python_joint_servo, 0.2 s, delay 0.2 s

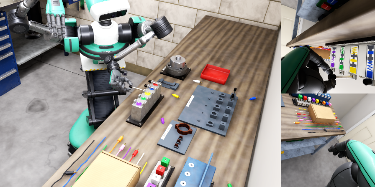R joints 153 58 -80 99 -81 109 -138, 429 -253 1239, 0 0 -100, 100 0 0, 96, tips 15 -12 123, 21 106 124, 4 106 125, -13 107 122, -28 104 102. L joints 135 11 -124 125 31 -95 -10, 539 42 977, 83 47 31, -53 47 71, 1, tips 16 -35 124, 17 -58 125, 7 -45 63, -10 -42 56, -22 -42 51. Torso joints 153. Base. Camera 1647 -268 1744, -78 26 -57, 27 96 7
right.servo_j([2.667, 1.020, -1.391, 1.723, -1.405, 1.901, -2.401])
right.gripper.move(0.096)
right.move_thumb(0.015, -0.012, 0.123)
right.move_index(0.021, 0.106, 0.124)
right.move_middle(0.004, 0.106, 0.125)
right.move_ring(-0.013, 0.107, 0.122)
right.move_little(-0.028, 0.104, 0.102)
left.servo_j([2.358, 0.200, -2.162, 2.173, 0.541, -1.652, -0.181])
left.gripper.move(0.001)
left.move_thumb(0.016, -0.035, 0.124)
left.move_index(0.017, -0.058, 0.125)
left.move_middle(0.007, -0.045, 0.063)
left.move_ring(-0.010, -0.042, 0.056)
left.move_little(-0.022, -0.042, 0.051)
torso.move(0.153)
base.move(0.000, 0.000, 0.000)

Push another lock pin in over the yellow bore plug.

left.servo_j([2.362, 0.206, -2.172, 2.166, 0.536, -1.637, -0.181])
left.gripper.move(0.000)
left.move_thumb(0.017, -0.046, 0.120)
left.move_index(0.018, -0.048, 0.122)
left.move_ring(-0.011, -0.043, 0.056)
